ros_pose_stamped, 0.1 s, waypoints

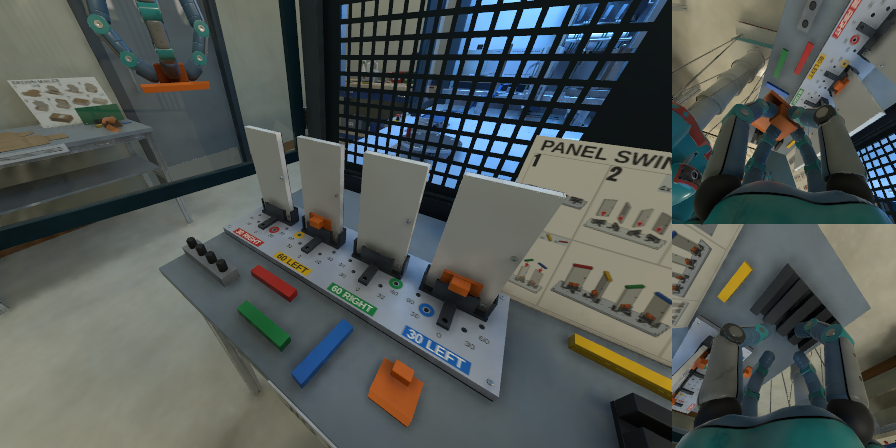R 345 -328 217, 0 0 -100, -98 21 0, 36, tips 0 -24 123, 25 0 123, 0 25 123, -25 0 123. L 347 325 365, -12 -20 -97, 53 82 -24, 11, tips 0 14 122, 18 0 123, 0 -11 122, -16 0 123. Base. Head 25 37. Camera 155 37 374, 73 34 -60, 42 -91 0
right_pose: {position: {x: 0.3446, y: -0.3281, z: 0.2170}, orientation: {x: 0.629, y: -0.777, z: -0.001, w: 0.001}}
right_gripper: {position: 0.0361}
right_thumb: {thumb_x: 0.0000, thumb_y: -0.0245, thumb_z: 0.1231}
right_index: {index_x: 0.0248, index_y: 0.0000, index_z: 0.1229}
right_middle: {middle_x: 0.0000, middle_y: 0.0250, middle_z: 0.1229}
right_ring: {ring_x: -0.0249, ring_y: 0.0000, ring_z: 0.1233}
left_pose: {position: {x: 0.3474, y: 0.3254, z: 0.3653}, orientation: {x: -0.281, y: -0.952, z: 0.115, w: 0.028}}
left_gripper: {position: 0.0113}
left_thumb: {thumb_x: 0.0000, thumb_y: 0.0136, thumb_z: 0.1220}
left_index: {index_x: 0.0179, index_y: 0.0000, index_z: 0.1225}
left_middle: {middle_x: 0.0000, middle_y: -0.0111, middle_z: 0.1220}
left_ring: {ring_x: -0.0164, ring_y: 0.0000, ring_z: 0.1229}
base: {forward: 0.0000, left: 0.0000, turn_left: 0.000}
head: {pan: 0.437, tilt: 0.638}

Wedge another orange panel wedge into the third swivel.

right_pose: {position: {x: 0.3445, y: -0.3284, z: 0.2169}, orientation: {x: 0.629, y: -0.778, z: 0.001, w: 0.001}}
right_gripper: {position: 0.0366}
right_thumb: {thumb_x: 0.0000, thumb_y: -0.0241, thumb_z: 0.1224}
right_index: {index_x: 0.0253, index_y: 0.0000, index_z: 0.1236}
right_ring: {ring_x: -0.0255, ring_y: 0.0000, ring_z: 0.1232}
left_pose: {position: {x: 0.3632, y: 0.3033, z: 0.3357}, orientation: {x: -0.324, y: -0.944, z: 0.060, w: -0.012}}
left_gripper: {position: 0.0000}
left_thumb: {thumb_x: 0.0000, thumb_y: -0.0151, thumb_z: 0.0999}
left_index: {index_x: -0.0231, index_y: 0.0020, index_z: 0.0875}
left_middle: {middle_x: 0.0000, middle_y: 0.0259, middle_z: 0.0861}
left_ring: {ring_x: 0.0246, ring_y: 0.0020, ring_z: 0.0869}
base: {forward: -0.0008, left: 0.0000, turn_left: 0.001}
head: {pan: 0.440, tilt: 0.637}
